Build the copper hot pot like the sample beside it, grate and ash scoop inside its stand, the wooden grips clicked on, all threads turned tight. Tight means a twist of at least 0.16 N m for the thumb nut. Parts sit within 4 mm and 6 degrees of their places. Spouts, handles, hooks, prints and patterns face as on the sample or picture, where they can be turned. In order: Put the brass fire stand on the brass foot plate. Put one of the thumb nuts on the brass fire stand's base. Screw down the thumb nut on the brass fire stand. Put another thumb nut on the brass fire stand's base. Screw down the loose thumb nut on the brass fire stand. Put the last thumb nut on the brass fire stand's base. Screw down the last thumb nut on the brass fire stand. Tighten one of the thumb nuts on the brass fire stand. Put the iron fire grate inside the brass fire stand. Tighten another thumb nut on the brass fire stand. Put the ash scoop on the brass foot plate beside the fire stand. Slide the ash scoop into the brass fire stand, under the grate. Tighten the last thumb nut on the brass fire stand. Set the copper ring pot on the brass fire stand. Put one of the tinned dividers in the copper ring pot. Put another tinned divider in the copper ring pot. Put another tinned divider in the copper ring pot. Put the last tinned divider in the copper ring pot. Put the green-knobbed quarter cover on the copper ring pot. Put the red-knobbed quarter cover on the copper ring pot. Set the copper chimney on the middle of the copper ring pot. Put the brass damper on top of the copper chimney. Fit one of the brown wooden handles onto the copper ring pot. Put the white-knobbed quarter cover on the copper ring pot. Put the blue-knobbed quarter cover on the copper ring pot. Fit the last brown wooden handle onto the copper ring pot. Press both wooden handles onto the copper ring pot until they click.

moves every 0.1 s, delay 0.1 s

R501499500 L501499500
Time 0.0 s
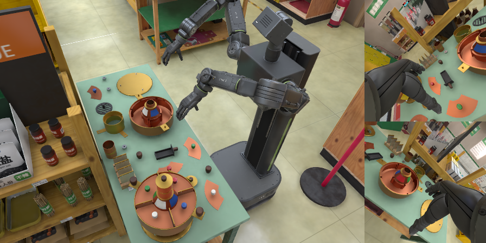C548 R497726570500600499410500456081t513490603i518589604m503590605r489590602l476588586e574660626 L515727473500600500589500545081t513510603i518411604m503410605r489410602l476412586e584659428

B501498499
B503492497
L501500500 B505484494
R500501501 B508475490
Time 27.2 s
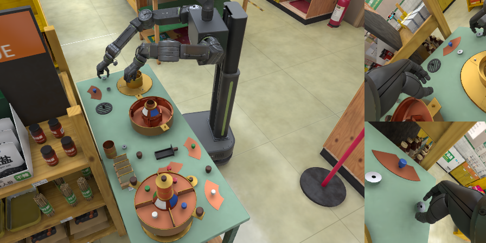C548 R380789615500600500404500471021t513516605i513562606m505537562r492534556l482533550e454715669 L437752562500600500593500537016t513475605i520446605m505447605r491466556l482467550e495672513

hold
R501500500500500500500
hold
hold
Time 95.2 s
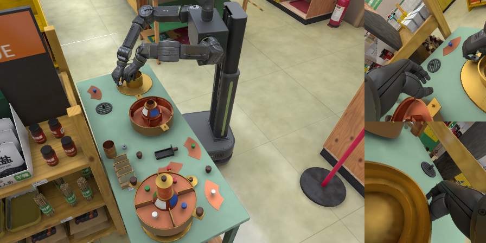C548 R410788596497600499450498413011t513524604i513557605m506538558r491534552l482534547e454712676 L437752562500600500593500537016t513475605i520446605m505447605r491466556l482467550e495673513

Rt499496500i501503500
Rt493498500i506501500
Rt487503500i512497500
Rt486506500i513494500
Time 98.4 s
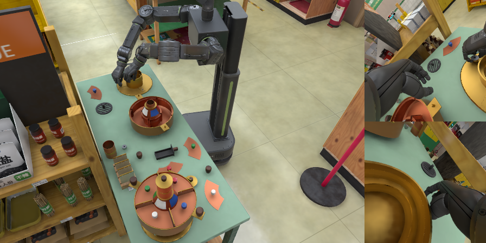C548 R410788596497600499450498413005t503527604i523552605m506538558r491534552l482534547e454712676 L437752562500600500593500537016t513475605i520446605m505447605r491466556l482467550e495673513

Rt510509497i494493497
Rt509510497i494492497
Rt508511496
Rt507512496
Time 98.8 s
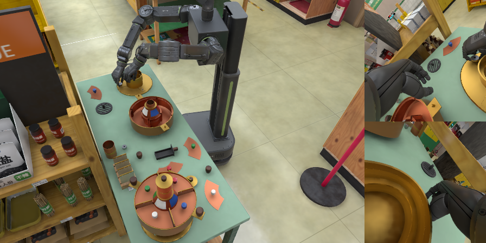C548 R410788596497600499450498413010t512524604i514556605m506538558r491534552l482534547e454712676 L437752562500600500593500537016t513475605i520446605m505447605r491466556l482467550e495673513

Rt502500500i498500500
Rt501497500i499503500
Rt501496500i499504500
Rt498497499i502503499
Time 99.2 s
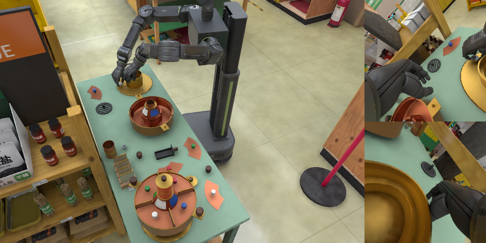C548 R410788596497600499450498413013t514522604i512558605m506538558r491534552l482534547e454712676 L437752562500600500593500537016t513475605i520446605m505447605r491466556l482467550e495673513

Rt491499500i507500500
Rt486504500i512496500
Rt486507500i512493500
Rt493508500i507493500
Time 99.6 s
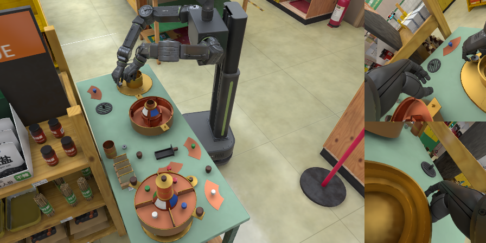C548 R410788596497600499450498413013t503522604i522558605m506538558r491534552l482534547e454712676 L437752562500600500593500537016t513475605i520446605m505447605r491466556l482467550e495673513

Rt501509499i500492499
Rt507510499i495490498
Rt508510498i494490497
Rt509506499i496493498
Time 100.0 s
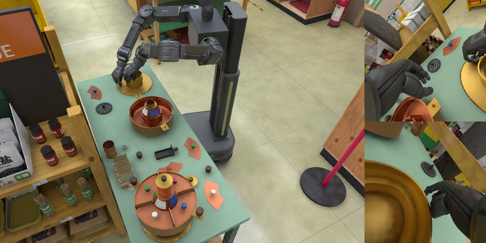C548 R410788596497600499450498413001t500530604i525550605m506538558r491534552l482534547e454712676 L437752562500600500593500537016t513475605i520446605m505447605r491466556l482467550e495673513

Rt509506499i496494498
Rt510506499i495494498
Rt510507498i494494497
Rt510507498i494493497
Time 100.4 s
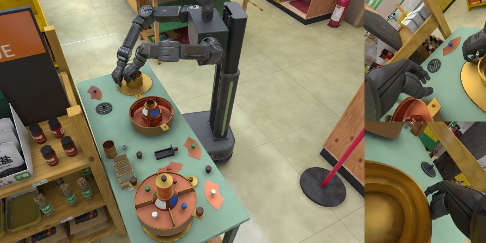C548 R410788596497600499450498413005t503527604i522552605m506538558r491534552l482534547e454712676 L437752562500600500593500537016t513475605i520446605m505447605r491466556l482467550e495673513

Rt510508497i494492497
Rt509509497i495491497
Rt509510497
hold
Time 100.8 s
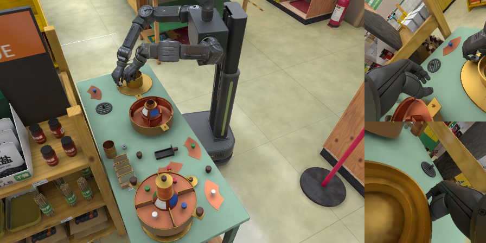C548 R410788596497600499450498413010t512524604i513556605m506538558r491534552l482534547e454712676 L437752562500600500593500537016t513475605i520446605m505447605r491466556l482467550e495673513

Rt503499500i499502500
Rt501496500i499504500
Rt500496499
Rt494497499i505502499
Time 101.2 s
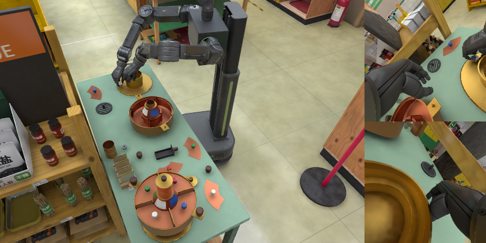C548 R410788596497600499450498413013t514522604i512559605m506538558r491534552l482534547e454712676 L437752562500600500593500537016t513475605i520446605m505447605r491466556l482467550e495673513

Rt488501500i511498500
Rt486505500i514495500
Rt490508500i510493500
Rt498509500i503492499
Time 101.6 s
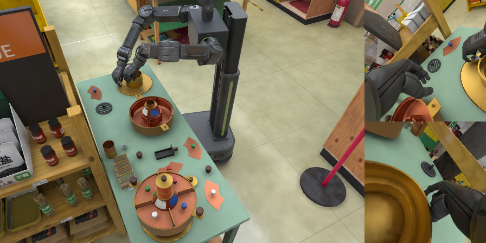C548 R410788596497600499450498413011t501523604i525556605m506538558r491534552l482534547e454712676 L437752562500600500593500537016t513475605i520446605m505447605r491466556l482467550e495673513

Rt504510499i496491498
Rt508510498i494490497
Rt509507499i495493498
Ri495493498
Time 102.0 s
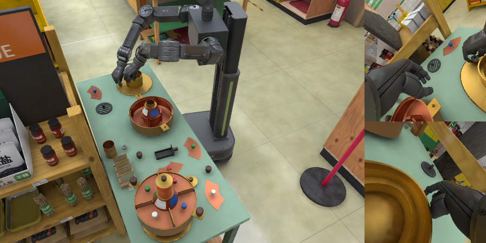C548 R410788596497600499450498413002t501530604i525550604m506538558r491534552l482534547e454712676 L437752562500600500593500537016t513475605i520446605m505447605r491466556l482467550e495673513

Rt509506499i495494498
Rt510506498i495493497
Rt510507498i494493497
Rt511508497i494492497
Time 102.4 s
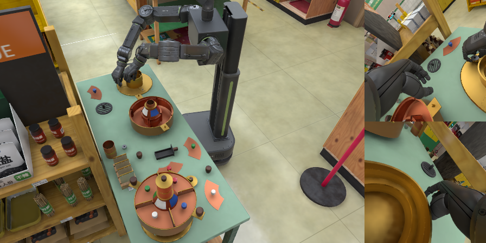C548 R410788596497600499450498413006t504527604i522553605m506538558r491534552l482534547e454712676 L437752562500600500593500537016t513475605i520446605m505447605r491466556l482467550e495673513

Rt510509497i494492497
Rt509510497
Rt508511497i498490497
Rt503500500i498500500
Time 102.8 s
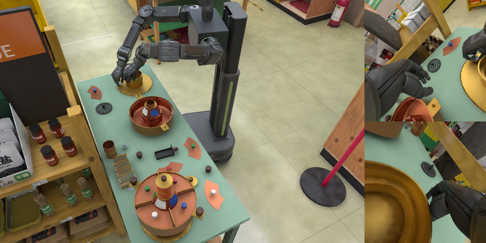C548 R410788596497600499450498413010t511524604i514556605m506538558r491534552l482534547e454712676 L437752562500600500593500537016t513475605i520446605m505447605r491466556l482467550e495673513

Rt502497500i498503500
Rt501496499i499503499
Rt497497499i503502499
Rt491500500i509500500
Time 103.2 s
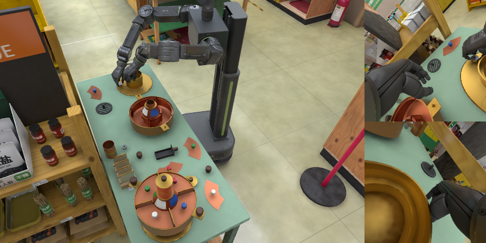C548 R410788596497600499450498413015t514521604i512559605m506538558r491534552l482534547e454712676 L437752562500600500593500537016t513475605i520446605m505447605r491466556l482467550e495673513

Rt486504500i513496500
Rt487507500i512493500
Rt494508500i505493500
Rt502509500i498491499
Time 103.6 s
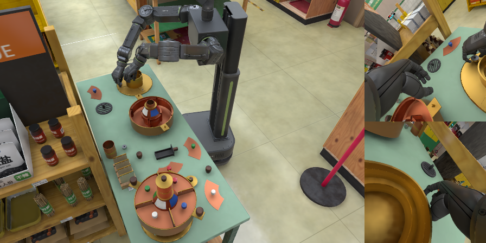C548 R410788596497600499450498413009t499525604i527555605m506538558r491534552l482534547e454712676 L437752562500600500593500537016t513475605i520446605m505447605r491466556l482467550e495673513

Rt508511499i494490498
Rt510507499
hold
Rt509507499i495493497
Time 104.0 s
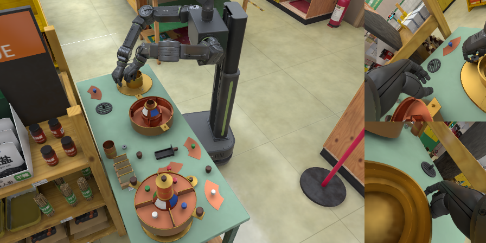C548 R410788596497600499450498413004t502528604i524551605m506538558r491534552l482534547e454712676 L437752562500600500593500537016t513475605i520446605m505447605r491466556l482467550e495673513

Rt509507498
Rt510508498i494493497
Rt510509497i494492497
Rt510510497i494492497
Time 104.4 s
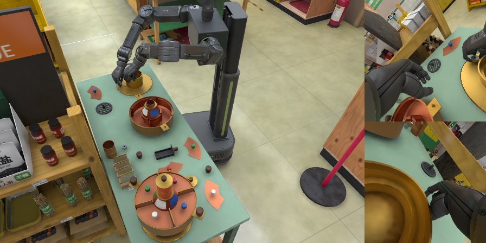C548 R410788596497600499450498413008t506525605i520554605m506538558r491534552l482534547e454712676 L437752562500600500593500537016t513475605i520446605m505447605r491466556l482467550e495673513

Ri495491497
Rt508511496
Rt503501499i497500499
Rt502498499i499502499
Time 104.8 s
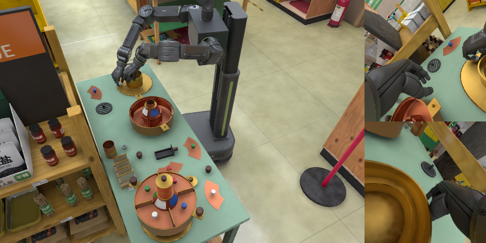C548 R410788596497600499450498413011t513524604i513557605m506538558r491534552l482534547e454712676 L437752562500600500593500537016t513475605i520446605m505447605r491466556l482467550e495673513

Rt501496500i499504500
Rt499497500i501503500
Rt493499500i506501500
Rt488503500i512497500
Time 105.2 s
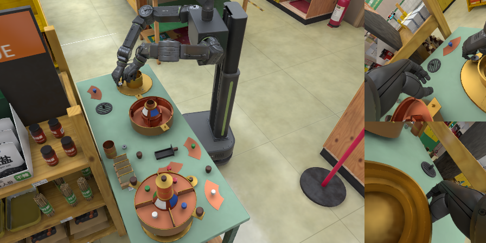C548 R410788596497600499450498413016t513520604i513560605m506538558r491534552l482534547e454712676 L437752562500600500593500537016t513475605i520446605m505447605r491466556l482467550e495673513

Rt486506500i513494500
Rt491507500i508493500
Rt499508499i501492499
Rt506510499i496490498
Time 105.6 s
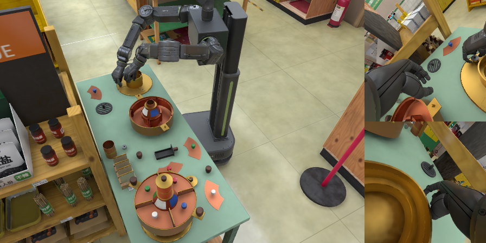C548 R410788596497600499450498413007t499526604i527554605m506538558r491534552l482534547e454712676 L437752562500600500593500537016t513475605i520446605m505447605r491466556l482467550e495673513

Rt508511498i494489497
Rt509507499i496493498
Rt509506499i495494498
Rt509506499
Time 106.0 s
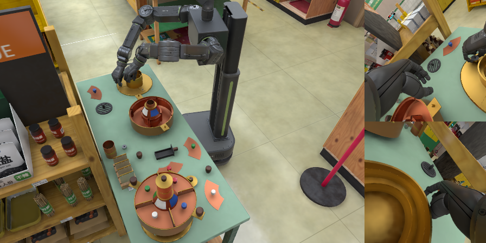C548 R410788596497600499450498413003t502529604i524551605m506538558r491534552l482534547e454712676 L437752562500600500593500537016t513475605i520446605m505447605r491466556l482467550e495673513

Rt509507498i494494497
Rt510508498i494493497
Rt510508497i494493497
Rt510509497i495491497
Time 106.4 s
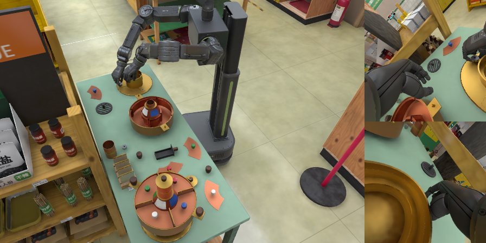C548 R410788596497600499450498413008t506526604i518554605m506538558r491534552l482534547e454712676 L437752562500600500593500537016t513475605i520446605m505447605r491466556l482467550e495673513

Rt509510496
hold
Rt503499500i499501500
Rt502496500i499504500
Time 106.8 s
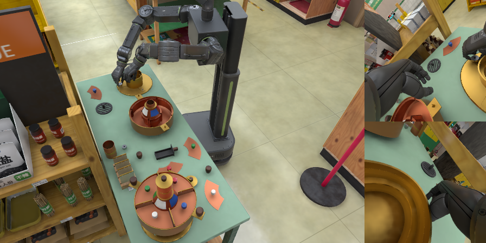C548 R410788596497600499450498413010t513524604i513556605m506538558r491534552l482534547e454712676 L437752562500600500593500537016t513475605i520446605m505447605r491466556l482467550e495673513

Rt500496500i499504500
Rt495497500i503502500
Rt489501500i510499500
Rt486505500i514495500
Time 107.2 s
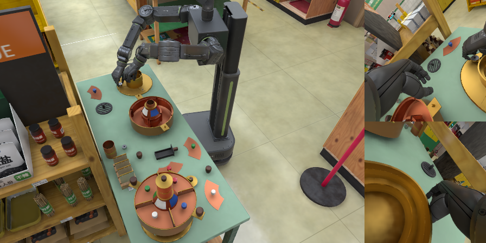C548 R410788596497600499450498413016t511520604i515560605m506538558r491534552l482534547e454712676 L437752562500600500593500537016t513475605i520446605m505447605r491466556l482467550e495673513

Rt488507500i511494500
Rt496508500i504493499
Rt504510499i497491498
Rt508511498i494489497
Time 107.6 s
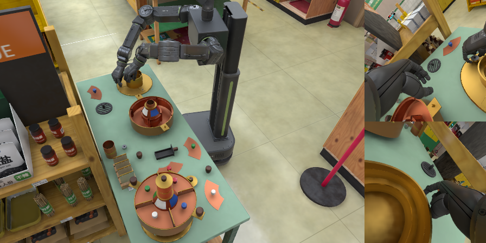C548 R410788596497600499450498413004t499528604i527552605m506538558r491534552l482534547e454712676 L437752562500600500593500537016t513475605i520446605m505447605r491466556l482467550e495673513

Rt509507499i495492498
Ri496493498
Rt509506499i495494498
Rt510506498i495494497
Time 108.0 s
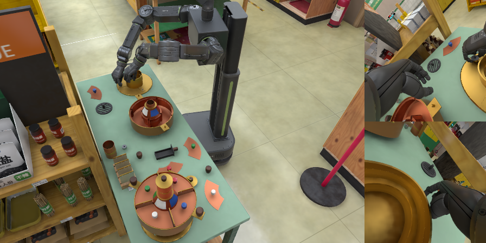C548 R410788596497600499450498413003t502529604i524551605m506538558r491534552l482534547e454712676 L437752562500600500593500537016t513475605i520446605m505447605r491466556l482467550e495673513

Rt510507498i494494497
Rt511508497i494493497
Rt510509497i494492497
Rt509510497i495491497
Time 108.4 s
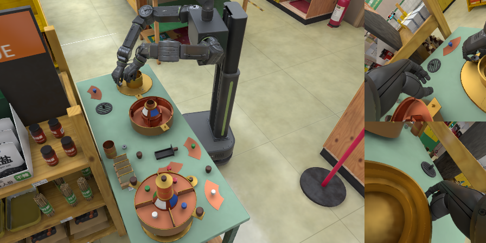C548 R410788596497600499450498413009t508525604i517555605m506538558r491534552l482534547e454712676 L437752562500600500593500537016t513475605i520446605m505447605r491466556l482467550e495673513

Rt508511497
Rt504500500i498500500
Rt502497499i499502500
Rt502496499i500504500
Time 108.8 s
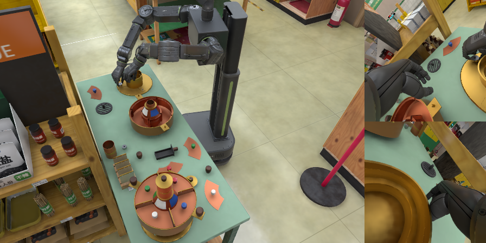C548 R410788596497600499450498413012t513523604i512557605m506538558r491534552l482534547e454712676 L437752562500600500593500537016t513475605i520446605m505447605r491466556l482467550e495673513

Rt498497500i502502500
Rt492499500i508500500
Rt486504500i512496500
Rt486507500i512494500
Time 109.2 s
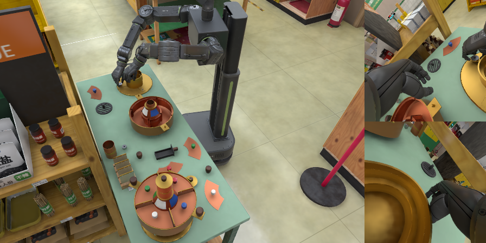C548 R410788596497600499450498413015t509520604i518559605m506538558r491534552l482534547e454712676 L437752562500600500593500537016t513475605i520446605m505447605r491466556l482467550e495673513

Rt493508500i507493499
Rt501509500i500492499
Rt507510499i495490498
Rt508510498i494490497
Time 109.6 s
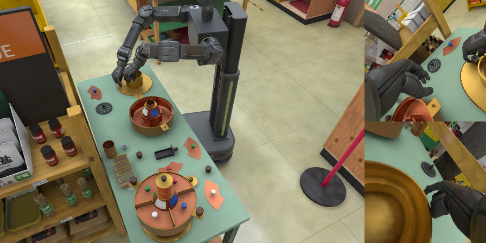C548 R410788596497600499450498413003t500529604i526551605m506538558r491534552l482534547e454712676 L437752562500600500593500537016t513475605i520446605m505447605r491466556l482467550e495673513

Rt509507499i495493498
R501500500t509506499
Rt510506498i495493497
Rt510507498i494493497
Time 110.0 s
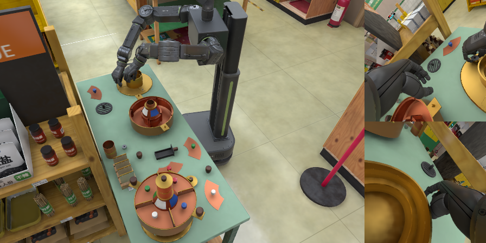C548 R410788596497600499450498413005t502527604i524552605m506538558r491534552l482534547e454712676 L437752562500600500593500537016t513475605i520446605m505447605r491466556l482467550e495673513

Rt511508498i494493497
Rt510509497i494492497
Rt509511497i494491497
Rt508511496
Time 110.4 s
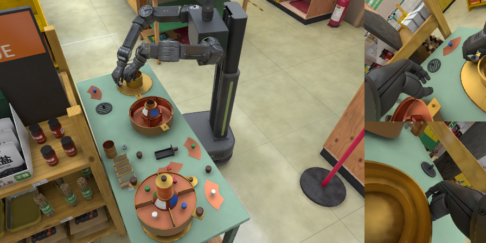C548 R410788596497600499450498413010t509524604i517555605m506538558r491534552l482534547e454712676 L437752562500600500593500537016t513475605i520446605m505447605r491466556l482467550e495673513

hold
Rt501499499i499501499
Rt501496500i500504500
Rt499496500
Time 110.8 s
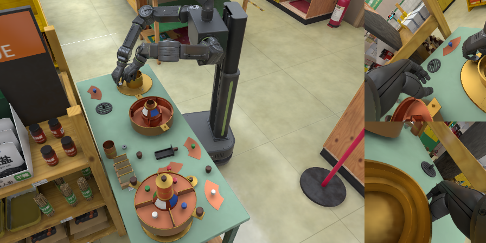C548 R410788596497600499450498413012t514523604i512557605m506538558r491534552l482534547e454712676 L437752562500600500593500537016t513475605i520446605m505447605r491466556l482467550e495673513

Rt494498500i505502500
Rt488502500i511498500
Rt486506500i514495500
Rt490508500i510493500
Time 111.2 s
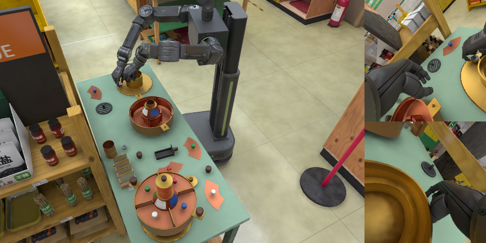C548 R410788596497600499450498413013t503522604i523558605m506538558r491534552l482534547e454712676 L437752562500600500593500537016t513475605i520446605m505447605r491466556l482467550e495673513

Rt497508500i502492499
Rt505510499i496490498
Rt508510498i494490497
Rt509507499i495493498
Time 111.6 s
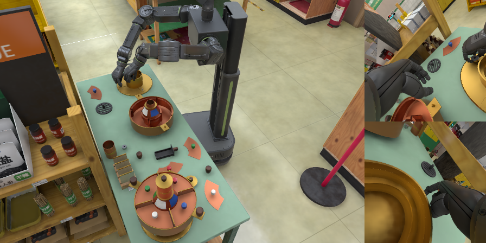C548 R410788596497600499450498413002t500529604i525550604m506538558r491534552l482534547e454712676 L437752562500600500593500537016t513475605i520446605m505447605r491466556l482467550e495673513

Rt509506499
Rt509506499i495494498
Rt510507498i495494497
Rt510507498i494493497
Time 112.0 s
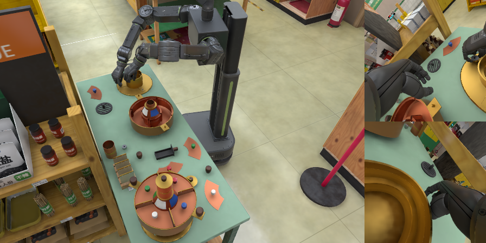C548 R410788596497600499450498413005t503527604i522552605m506538558r491534552l482534547e454712676 L437752562500600500593500537016t513475605i520446605m505447605r491466556l482467550e495673513

Rt510508497i494493497
Rt510509497i495492497
Ri496491497
Rt507511496
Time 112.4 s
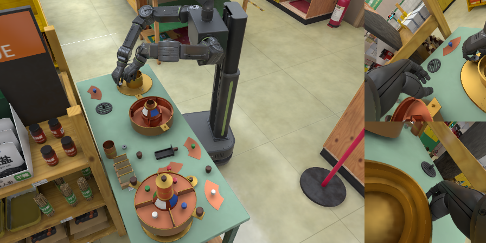C548 R410788596497600499450498413009t510524604i515555605m506538558r491534552l482534547e454712676 L437752562500600500593500537016t513475605i520446605m505447605r491466556l482467550e495673513

Rt503500500i498501500
Rt502497500i499504500
Rt501496500i499504500
Rt497497500i503502500
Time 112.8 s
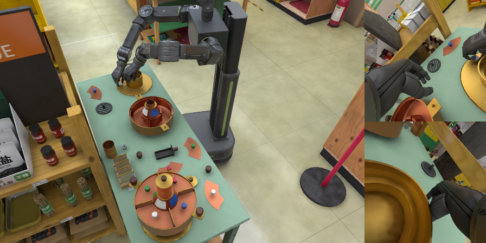C548 R410788596497600499450498413014t514522604i512559605m506538558r491534552l482534547e454712676 L437752562500600500593500537016t513475605i520446605m505447605r491466556l482467550e495673513

Rt490500500i509500500
Rt486504500i513496500
Rt487507499i512494499
Rt494508499i505493499
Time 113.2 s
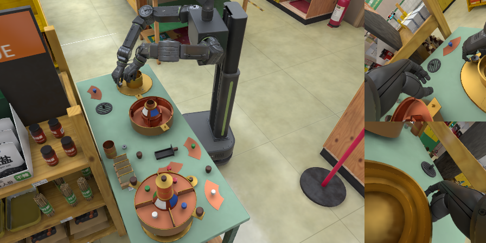C548 R410788596497600499450498413012t502523604i523558605m506538558r491534552l482534547e454712676 L437752562500600500593500537016t513475605i520446605m505447605r491466556l482467550e495673513

Rt502509500i498491499
Rt508510499i495489498
Rt510507499i495492498
Rt509506499
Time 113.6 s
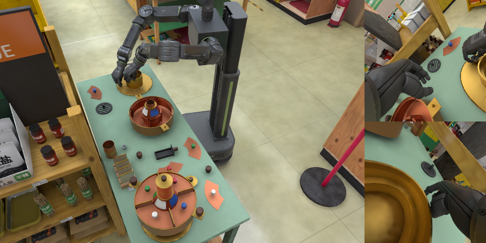C548 R410788596497600499450498413002t500530604i525550605m506538558r491534552l482534547e454712676 L437752562500600500593500537016t513475605i520446605m505447605r491466556l482467550e495673513

Rt509506499i495494498
Rt509507498i495494497
Rt510507498i494493497
Rt511508498
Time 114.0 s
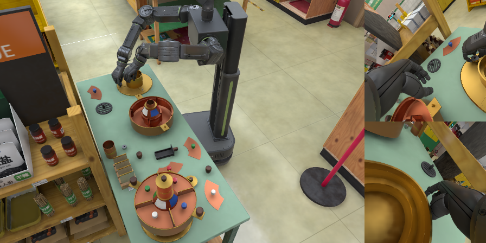C548 R410788596497600499450498413005t503527604i522553605m506538558r491534552l482534547e454712676 L437752562500600500593500537016t513475605i520446605m505447605r491466556l482467550e495673513

Rt511509497i495492497
Rt510510497i495491497
Rt509511496
Rt505500500i497500500
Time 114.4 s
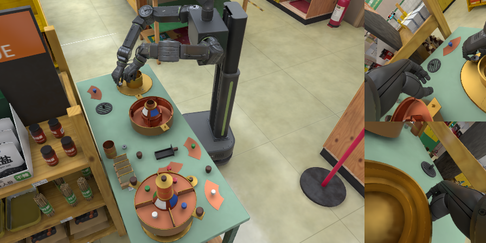C548 R410788596497600499450498413010t510524604i514556605m506538558r491534552l482534547e454712676 L437752562500600500593500537016t513475605i520446605m505447605r491466556l482467550e495673513

Rt503498500i499502500
Rt502496500i499504500
Rt500497499i501503499
Rt493499499i506501499
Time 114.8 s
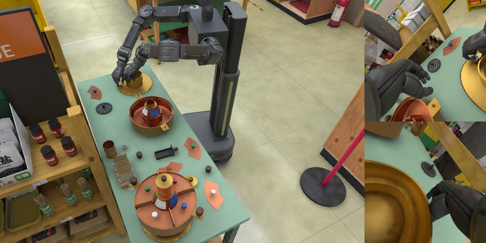C548 R410788596497600499450498413015t514521604i512560605m506538558r491534552l482534547e454712676 L437752562500600500593500537016t513475605i520446605m505447605r491466556l482467550e495673513

Rt487503500i512497500
Rt486506500i513494500
Rt491507500i508493500
Rt499509499i501492499
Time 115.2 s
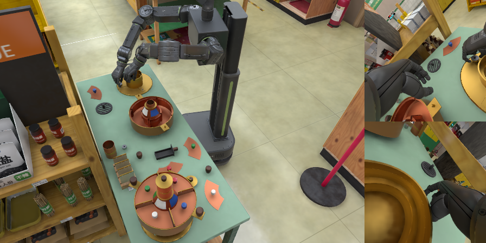C548 R410788596497600499450498413009t499525604i527555605m506538558r491534552l482534547e454712676 L437752562500600500593500537016t513475605i520446605m505447605r491466556l482467550e495673513

Rt506510499i496490498
Rt508511499i494490498
Rt509507500i495493498
Rt509507499
